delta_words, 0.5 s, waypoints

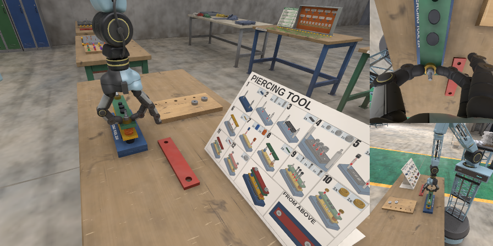R -183 360 574, 1 100 -1, 91 0 42, 23, tips 0 -27 157, 30 95 176, 0 20 160, -30 94 176. Base. Camera 471, 1 54 84, 100 -1 0

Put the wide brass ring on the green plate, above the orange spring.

R right 0 tipaway 0 open 2t500499500i500500500m500501500r500500500 B500500500
